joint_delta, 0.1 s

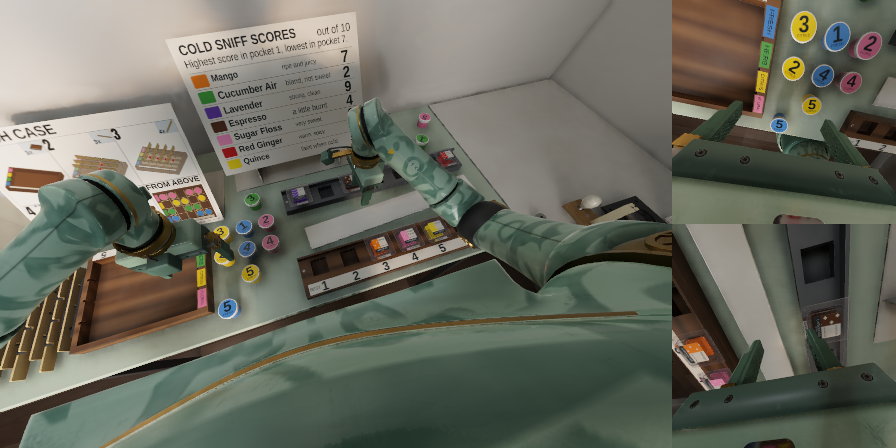R joints 37 23 -33 103 154 151 66, 451 -190 78, -1 -1 -100, 100 1 -1, 60. L joints 47 47 -52 133 117 -139 124, 342 201 142, 0 0 -100, 0 -100 0, 110. Torso joints 337. Base. Camera 128 -19 573, 44 -14 -89, -30 -95 0

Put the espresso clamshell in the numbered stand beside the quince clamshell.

R542451527398485464463500 L501500500501501500500500 B500500500
